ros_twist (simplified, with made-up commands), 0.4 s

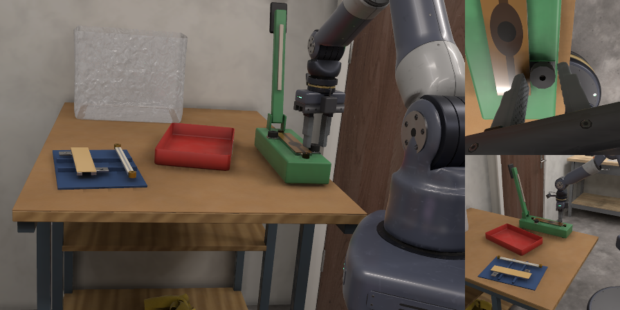R 333 -403 85, 0 0 -100, -69 -73 0, 34. Base. Camera 93 932 402, 30 -92 -26, -94 -33 8

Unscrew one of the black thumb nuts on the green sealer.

twist: {linear: {x: 0.001, y: -0.001, z: 0.001}, angular: {x: 0.00, y: 0.00, z: 0.01}}
gripper: {position: 0.000}
cmd_vel: {linear: {x: 0.000, y: 0.000}, angular: {z: 0.000}}
